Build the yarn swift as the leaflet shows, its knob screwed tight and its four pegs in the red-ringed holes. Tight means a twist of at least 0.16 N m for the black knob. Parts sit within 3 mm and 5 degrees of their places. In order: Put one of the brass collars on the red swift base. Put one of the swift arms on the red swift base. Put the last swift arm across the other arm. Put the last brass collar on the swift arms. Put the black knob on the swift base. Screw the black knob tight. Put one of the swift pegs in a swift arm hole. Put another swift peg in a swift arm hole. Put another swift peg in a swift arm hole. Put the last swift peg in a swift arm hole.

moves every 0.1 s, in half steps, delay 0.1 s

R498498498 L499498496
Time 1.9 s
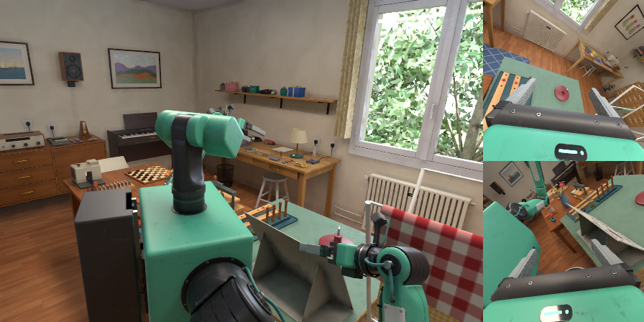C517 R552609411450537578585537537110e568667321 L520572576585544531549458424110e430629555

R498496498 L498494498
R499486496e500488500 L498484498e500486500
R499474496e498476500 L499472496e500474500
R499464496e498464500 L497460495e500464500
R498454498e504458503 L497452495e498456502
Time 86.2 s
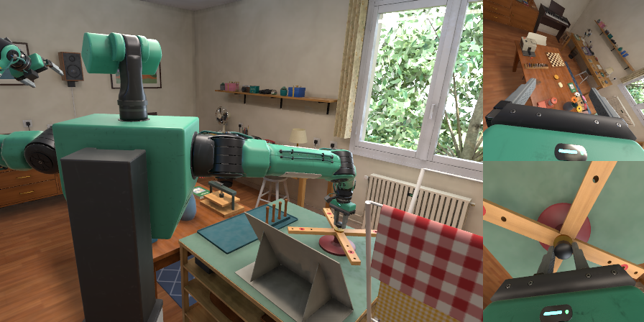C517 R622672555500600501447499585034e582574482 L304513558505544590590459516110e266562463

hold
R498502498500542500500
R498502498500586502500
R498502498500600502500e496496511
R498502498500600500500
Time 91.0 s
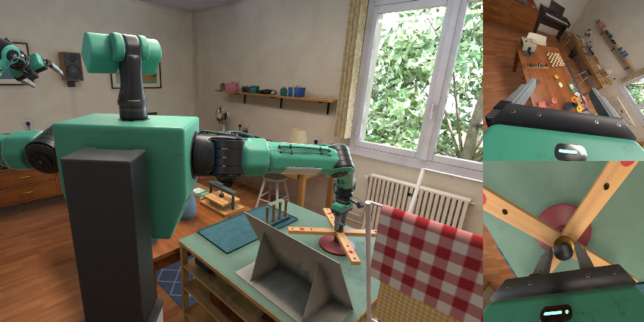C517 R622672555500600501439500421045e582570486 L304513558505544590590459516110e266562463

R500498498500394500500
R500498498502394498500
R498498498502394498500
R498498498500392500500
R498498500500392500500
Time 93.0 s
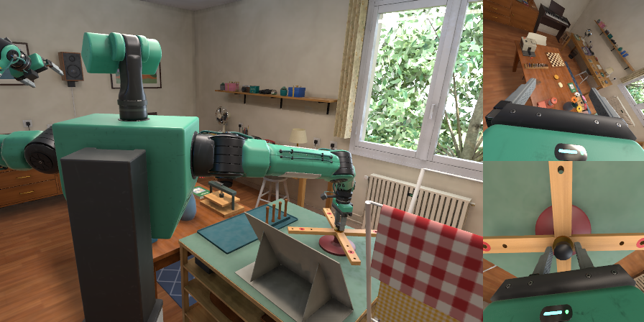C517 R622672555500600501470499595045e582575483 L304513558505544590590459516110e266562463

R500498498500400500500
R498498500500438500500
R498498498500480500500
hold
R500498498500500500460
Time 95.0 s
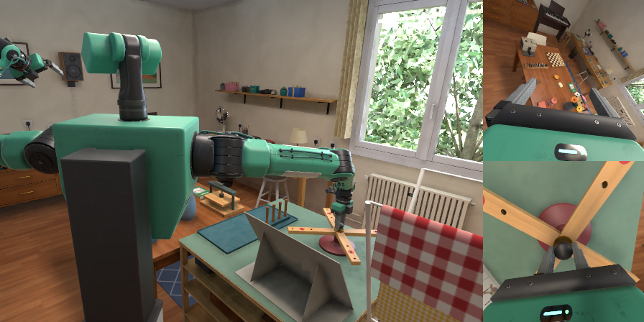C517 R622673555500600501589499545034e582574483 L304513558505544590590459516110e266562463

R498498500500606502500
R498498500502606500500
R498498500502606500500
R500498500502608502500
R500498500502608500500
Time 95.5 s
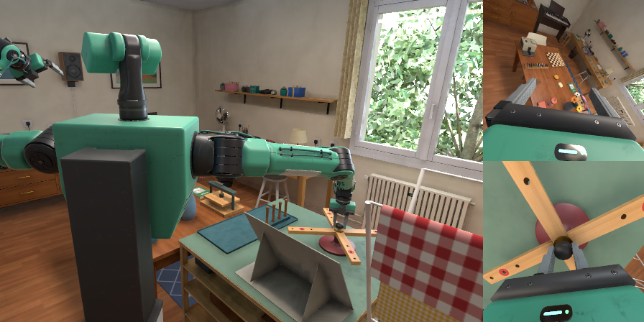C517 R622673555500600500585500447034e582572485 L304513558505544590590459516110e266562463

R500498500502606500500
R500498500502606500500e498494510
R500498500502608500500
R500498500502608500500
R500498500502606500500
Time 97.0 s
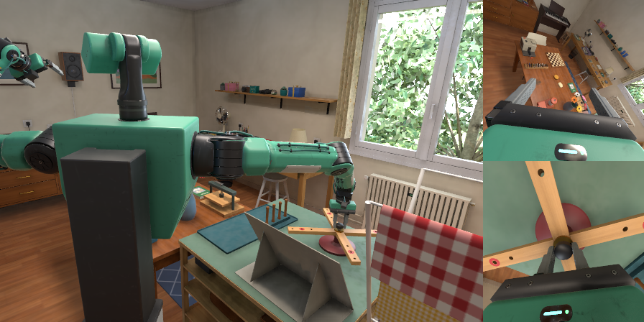C517 R622673555500600501401499516034e581569487 L304513558505544590590458516110e266562463

hold
R500498498500500498511
hold
hold
hold
R498498498500476500500
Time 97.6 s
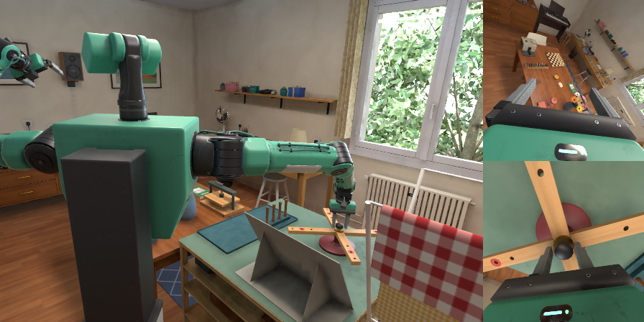C517 R622673555500600501401500516045e581569487 L304513558504544590590459516110e266562463

R498496498500432500500
R498498498500402500500
R498498498500394500500
R498498498500394500500
R498498498500394500500
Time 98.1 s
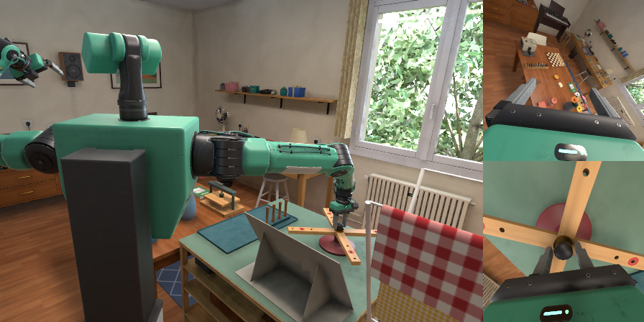C517 R622673555500600501417500444045e582571486 L304513558505544590590459516110e266562463

R500498498500392500500
R500498498500392500500
R498498498500394500500e498502502
R498496500502394500500
R498496500502392500500
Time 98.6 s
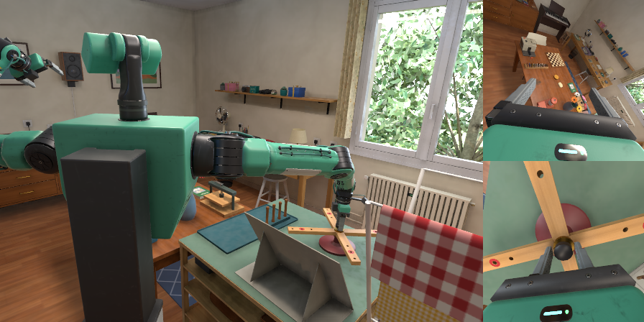C517 R622673555500600500505500400045e582572485 L304513558505544590590459516110e266562463

R500498498500392498500
R498498498500394498500
R498498498500394500500
R498498498500394500500e497498504
R498498498500394500500
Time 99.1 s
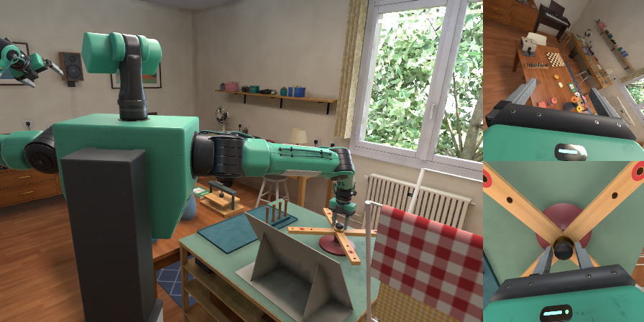C517 R622673555500600500588500453045e582572485 L304513558505544590590459516110e266562463

R498498500500392500500
R500498498500392500500
R500498500502394500500
R500498498502394500500
R498498498500394500500
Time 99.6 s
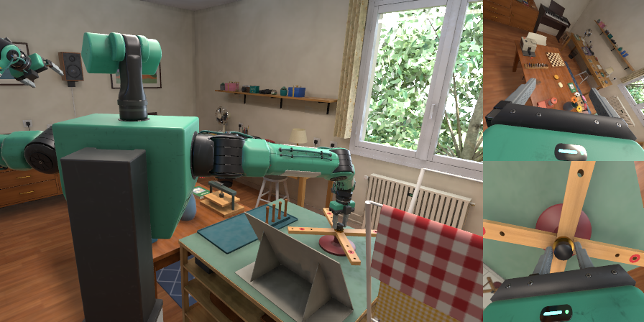C517 R622673556500600501586500552045e582574484 L304513558505544590590459516110e266562463

R498498498500394498500
R498498498500392498500
R500496498500392500500e499502508
R498498498500394500500
R498498498500394500500
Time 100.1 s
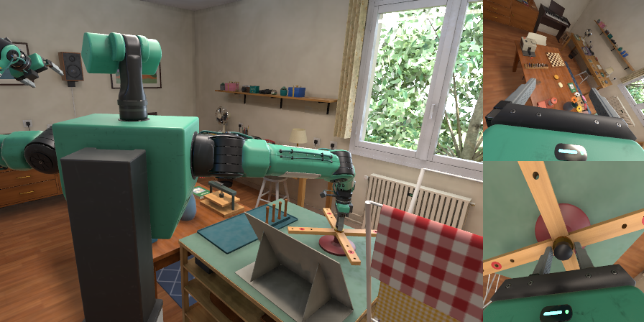C517 R622673556500600501500499600045e582574483 L304513558505544590590459516110e266562463

R499498496500394500500
R500498498500394500500
R500498498500418500500
R498498498500460500500
hold
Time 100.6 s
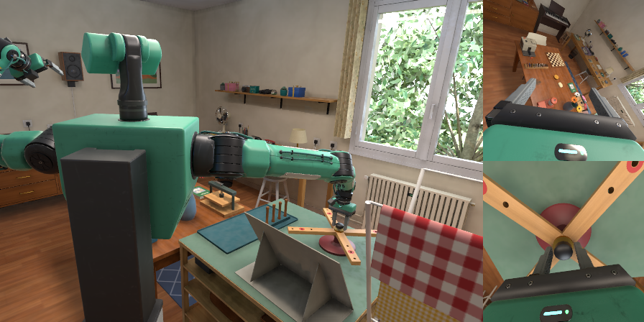C517 R622673555499600501423499564045e582575483 L304513558505544590590459516110e266562463

hold
R500498498500502498460
R500498498500500498460
R498498500500500500465
hold
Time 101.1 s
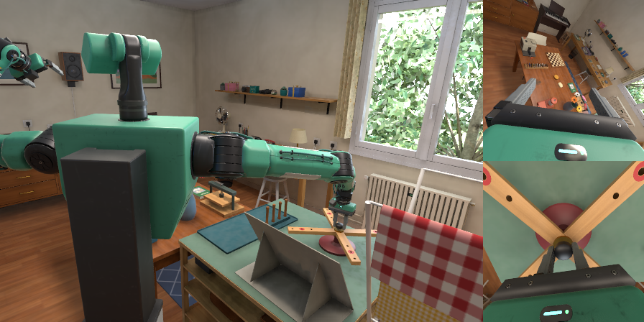C517 R622673555500600501422500563034e582575483 L304513558505544590590459516110e266562463

R498498500500524500500
R498498498500568500500e499494508
R498498498500598500500
R498498498500606500500
R498498500500606500500
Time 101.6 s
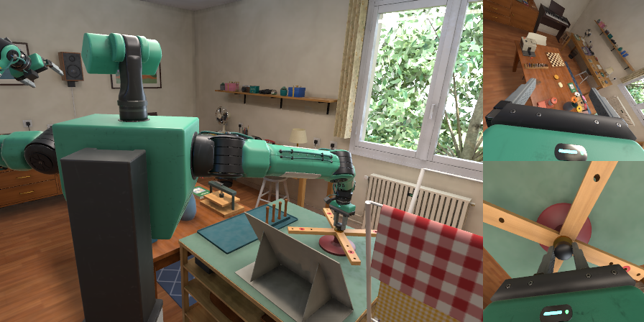C517 R622673555500600501466499594034e582574483 L304513558505544590590459516110e266562462

R498498500500608502500
R498498500502608502500
R498498500502606500500
R498498500500606500500e497496508
R498498500502608502500
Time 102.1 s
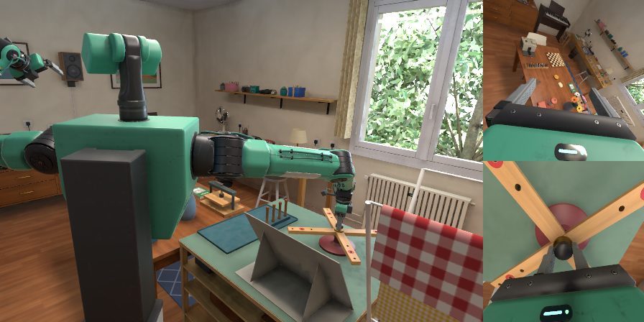C517 R622673555500600500563499578034e582574484 L304513558505544590590459516110e266562463

R498498500502608500500
R498498500500606500500
R498498500502606500500e499494508
R498498500502608500500
R498498500500608500500
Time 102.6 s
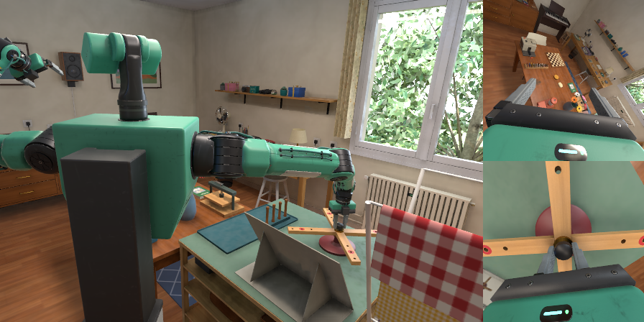C517 R622673555500600501599500486034e582573485 L304513558504544590590459516110e266562463

R498498500500606500500
R498498500502606500500
R500498500502608500500
R500498498502608500500
R500498500502606500500e497490508
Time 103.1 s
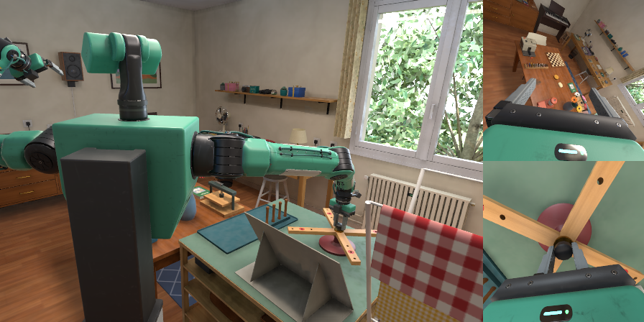C517 R622673555500600500539500408034e582572485 L304513558505544590590458516110e266562463

R500498500502606500500
R500498500502608500500
R500498500502608500500
R500498498502606500500
R500498498502606500500
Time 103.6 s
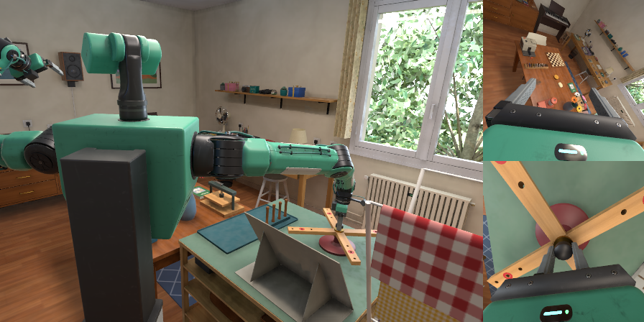C517 R622673555500600500441500419034e581571486 L304513558505544590590458516110e266562463

R500498498502608500500
R500498498500608500500
R500498498500606500500
R500496498502582500500e499492508
R500496498500540500500
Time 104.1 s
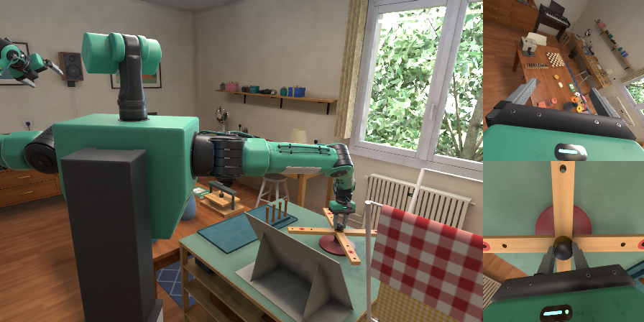C517 R622673555500600501400500506034e581570487 L304513558505544590590459516110e266562463

hold
hold
R500496498502500500511
hold
hold
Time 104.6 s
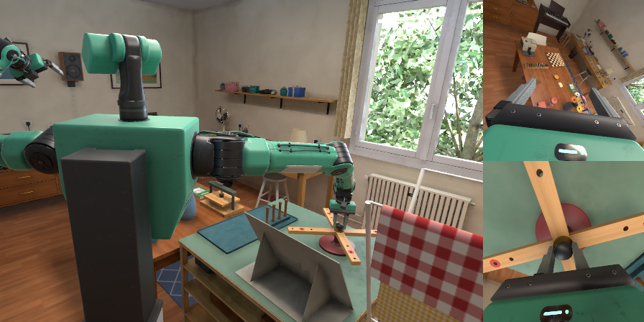C517 R622673555500600501401500516043e581569487 L304513558505544590590459516110e266562463

R498498498500498500500
R498500498500492500500
R498500498500454500500
R498498498500414500500
R498498498500396498500
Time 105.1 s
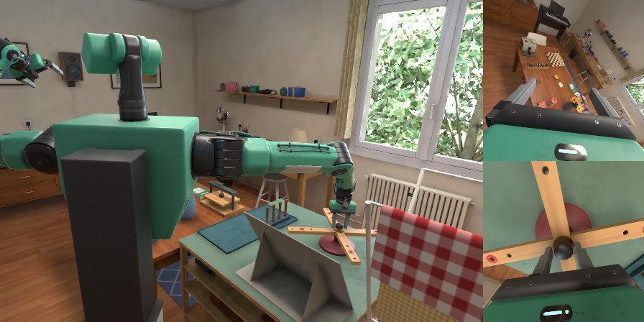C517 R622673555500600501400500491045e581570487 L304513558505544590590459516110e266562463

R498498498500394498500
R500496498500394500500
R498498498500392500500
R498498498500392498500
R498498498500394500500
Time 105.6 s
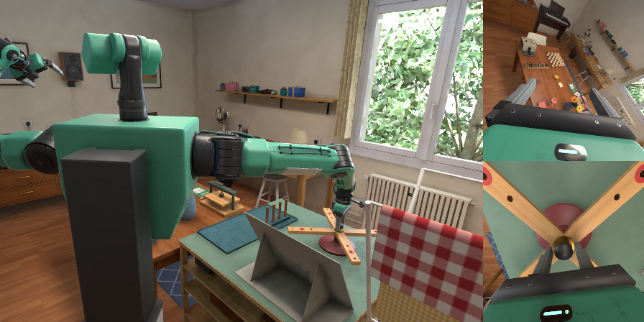C517 R622673555500600501456501410045e582571485 L304513558505544590590459516110e266562463

R498498498500394500500e497502504
R500498500500392500500
R500496500500392500500
R498498498500394498500
R498498498502394498500
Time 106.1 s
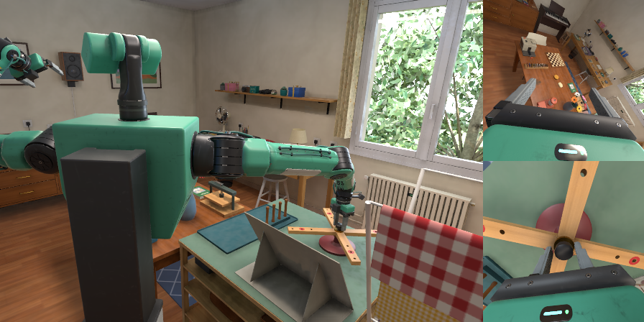C517 R622673555500600500554500416045e582572485 L304513558505544590590459516110e266562463

R498498498502394500500
R498498498500394500500
R500498498500392500500e497502506
R500498498500392500500
R498498500500394498500
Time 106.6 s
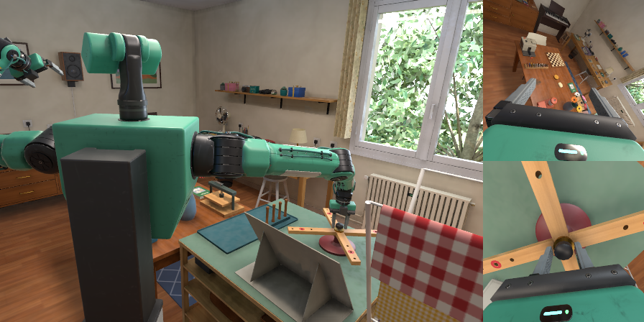C517 R622673555500600501600500503045e582573484 L304513558505544590590459516110e266562463

R498498498500394498500
R500496498500394500500
R498498498500394500500
R498498498500392500500
R500498498500392500500e497500506
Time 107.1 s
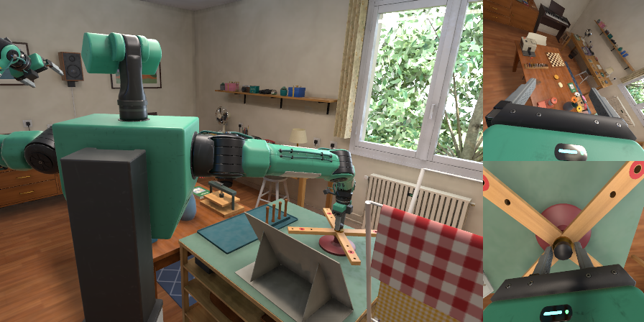C517 R622673555500600501549499587045e582575483 L304513558505544590590459516110e266562463

R500498498500394500500
R498498500500394500500
R498498498500394500500
R498496498500392500500
R499498496500400498500
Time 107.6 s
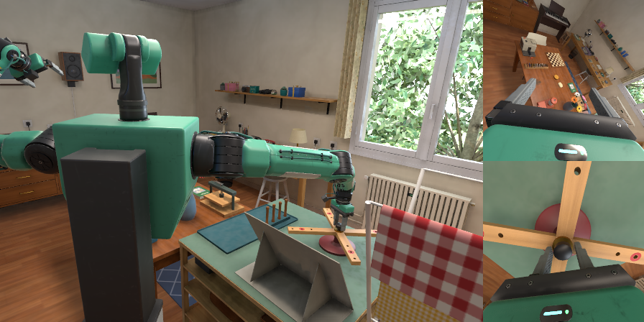C517 R622673556500600501451499587045e582575483 L304513558505544590590459516110e266562463

R500498498500440498500
R500498498500480500500
hold
R498498498500500500460
R498496500500500500460
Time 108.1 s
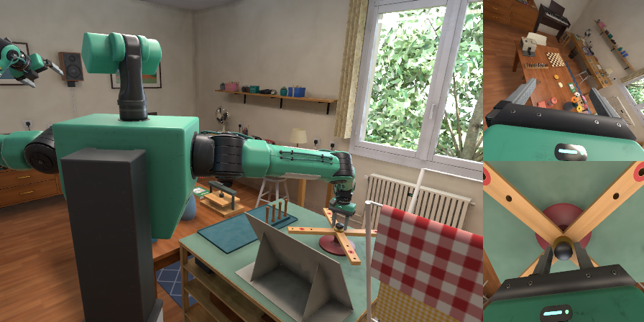C517 R622673555500600501422500563045e582575483 L304513558505544590590459516110e266562463

R500496498500500500460
hold
R498496500500508500500
R498498500500546500500
R498498500502586500500e499494508
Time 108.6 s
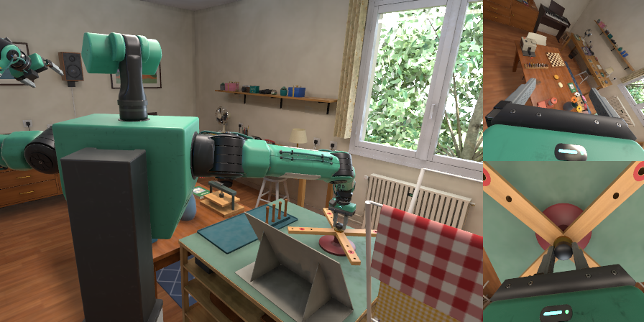C517 R622673555500600500427500568034e582576483 L304513558505544590590459516110e266562463

R498498500500604500500
R498498500500608500500
R498498500502608500500
R500498498502606500500
R500498498500606500500
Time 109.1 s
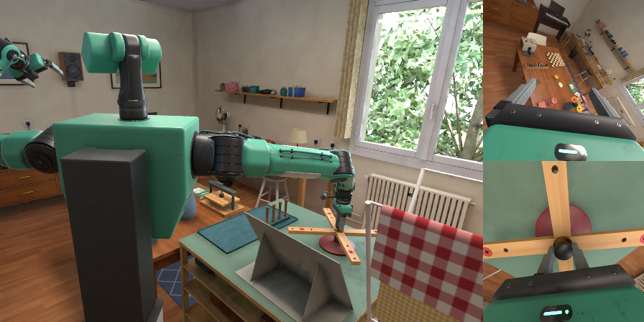C517 R622673555500600501517499598034e582574484 L304513558505544590590459516110e266562463

R498498500500608500500
R498498500502608500500
R498498500502606500500e499492506
R498498498500606500500
R498498498502606500500
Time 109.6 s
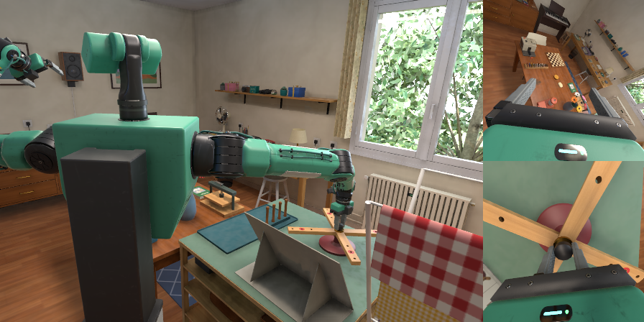C517 R622673555500600500593500536034e582573485 L304513558505544590590459516110e266562463

R498498498502608500500
R498498498500608500500
R498498498500606500500
R498498500502606500500
R498498500502608500500e498496510
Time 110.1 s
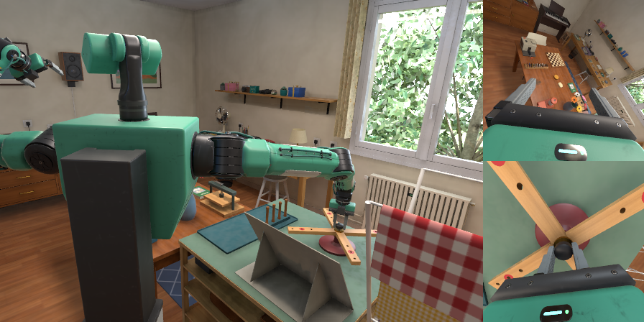C517 R622673555500600500579500439034e582573485 L304513558504544590590459516110e266562463

R498498498502608500500
R498498498502606500500
R498498498502606500500
R498498500502608500500
R498498500502608500500
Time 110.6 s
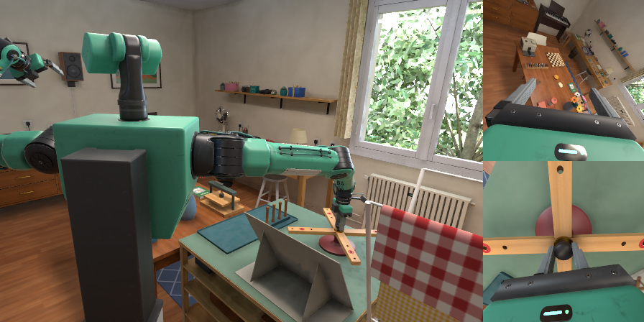C517 R622673555500600500489500401034e582572486 L304513558504544590590459516110e266562463

R498498500502606500500e497492508
R498498498502606500500
R500498500502608500500
R500496498502608500500
R500496498502606500500
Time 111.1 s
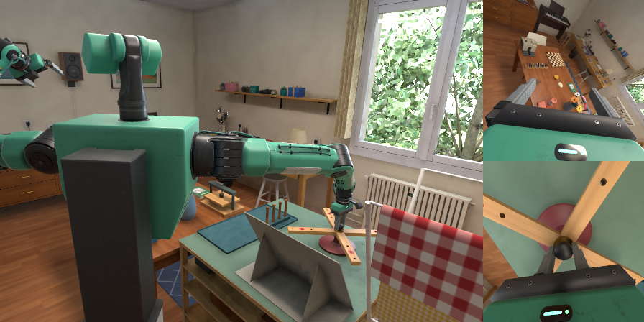C517 R622673555500600500409500459034e581570487 L304513558505544590590458516110e266562463

R500496498502600500500
R500496500500562500500
hold
R500496500502504498500
hold
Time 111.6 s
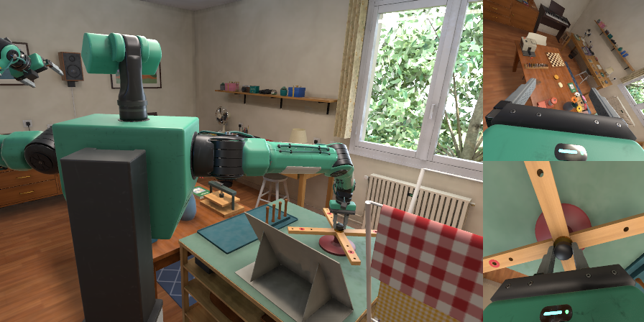C517 R622673555500600500401500516034e581570487 L304513558505544590590459516110e266562463

hold
R500496498502498500511
hold
hold
R498498498
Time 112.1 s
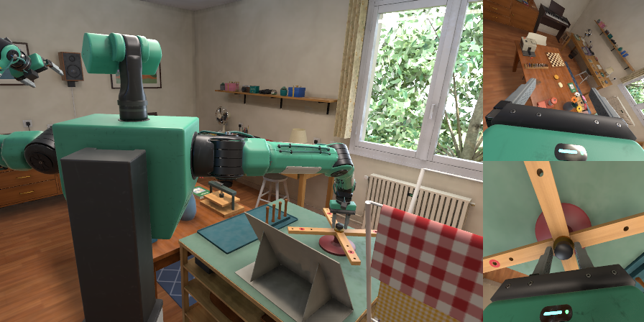C517 R622673555500600501401499515045e581570487 L304513558504544590590459516110e266562463

R498498498500492500500
R498498498500456498500
R498498498500416498500
R500498498500398500500e497502508
R498500498500396500500
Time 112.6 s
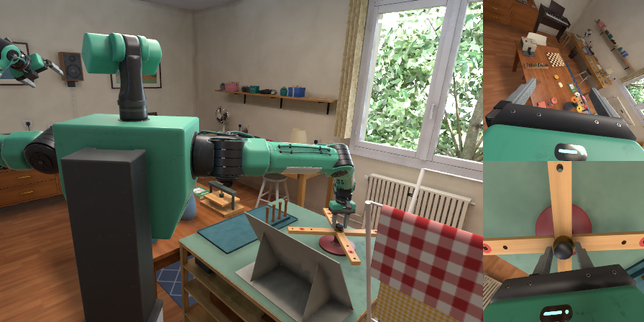C517 R622673555500600501404500472045e581570487 L304513558505544590590459516110e266562463

R498498500500396498500
R501498496500396498500
R500498498500396500500
R498498498500396500500
R498498500500394500500
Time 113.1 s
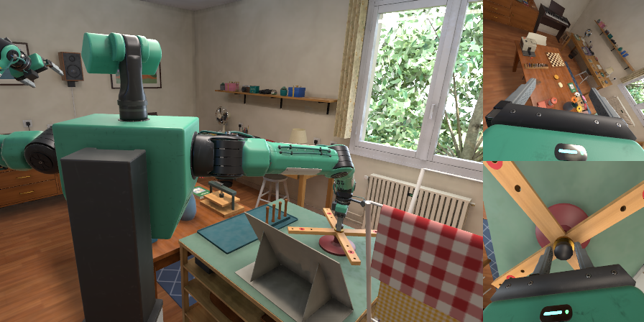C517 R622673555500600501472501404045e582572486 L304513558505544590590459516110e266562463

R500498498500394498500
R498498498500396498500
R498498498500396500500
R498496500500396500500e497500506
R498498498500396500500
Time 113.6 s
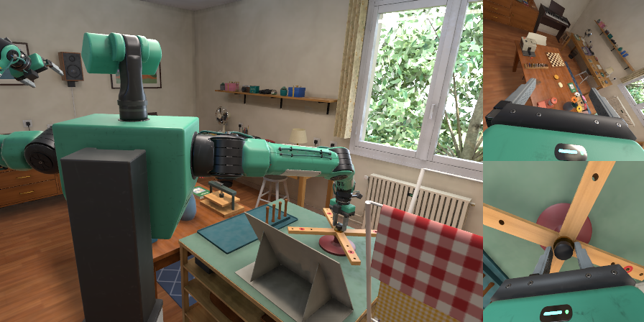C517 R622673555500600500566500425045e582573485 L304513558505544590590459516110e266562463

R498498498500396500500
R500498498500396500500
R500498498502396500500
R498498498502394500500
R498496498500394498500
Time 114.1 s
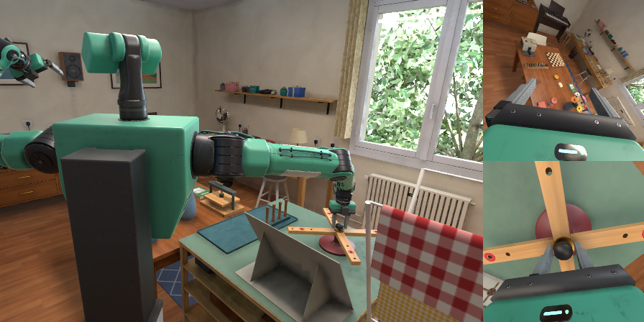C517 R622673555500600501599500516045e582574484 L304513558505544590590459516110e266562463

R498498498500396498500
R500498498500396500500e497500506
R500498500500396500500
R498498500500396500500
R498498498500396500500
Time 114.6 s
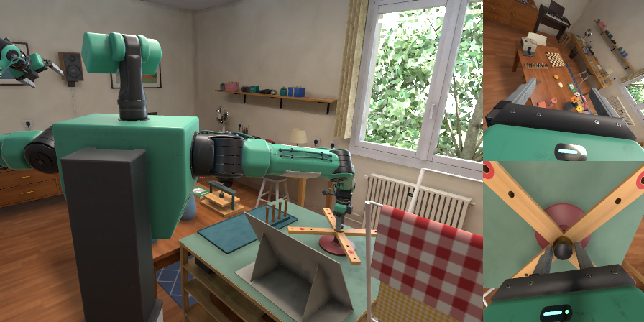C517 R622673556500600501539499592045e582574484 L304513558505544590590459516110e266562463

R500498498500396500500
R500498498500402500500
R498498498500440500500
R498498498500480500500
hold
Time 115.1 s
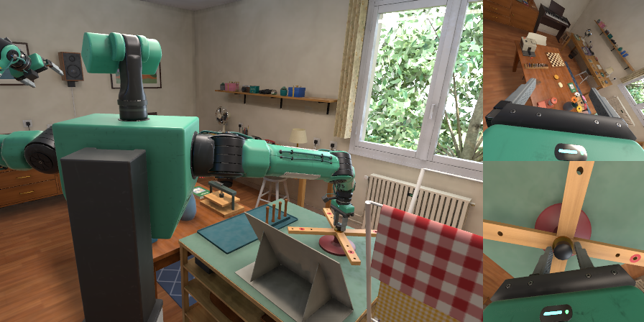C517 R622673555500600501464499593045e582575483 L304513558505544590590459516110e266562463

R498496498500500500460
R498496498500500500460
R500498498500502500460
R500498500500502500490
R500498500500506498490
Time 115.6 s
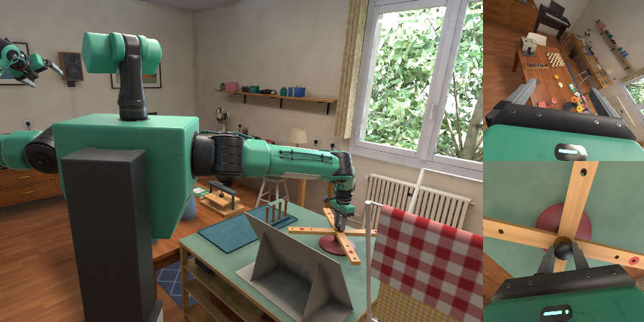C517 R622673555500600500464499593034e582575483 L304513558505544590590458516110e266562463

R500498500500542500490
R500498500500580500500e497494508
R500498500500596500500
R500498500500600500500
R500498498500600500500
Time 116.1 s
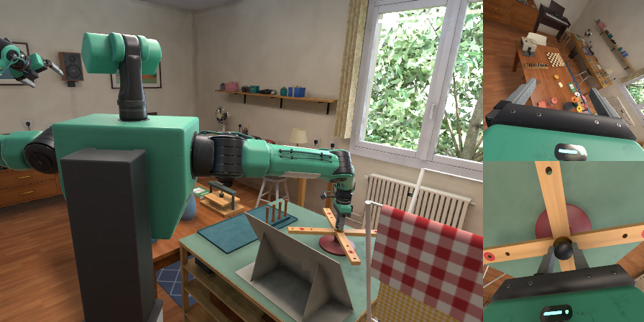C517 R622673555500600500523500597034e582574484 L304513558505544590590458516110e266562463

R500498498500600500500
R500498498500600500500
R498498498500598500500
R498498498500598500500e498494510
R498498498500600500500
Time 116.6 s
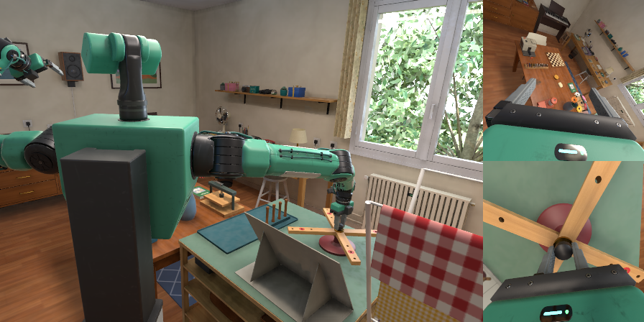C517 R622673555500600501593500537034e582573484 L304513558504544590590459516110e266562463

R498498498500600500500
R498498498500600500500
R498498498500600500500
R498498498502600500500
R498498498502600500500
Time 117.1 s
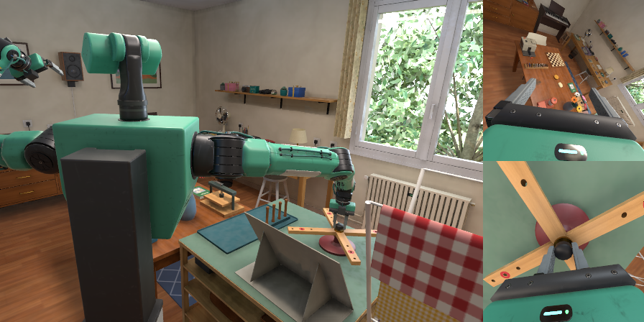C517 R622673555500600501585500447035e582573484 L304513558504544590590459516110e266562463

R498498498500596502500
R500498500500562500500
Re496494509
hold
hold
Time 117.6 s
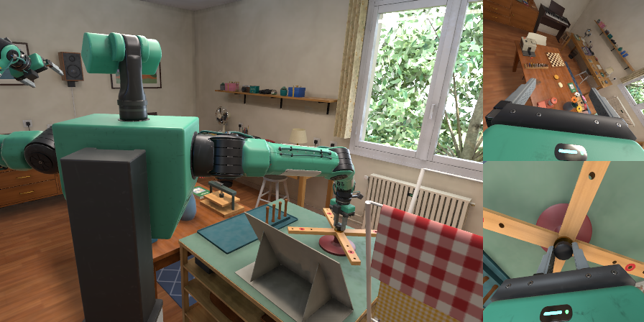C517 R622673555500600501546501411035e582572485 L304513558505544590590459516110e266562463

R498498498500504500519
hold
hold
hold
R500494498
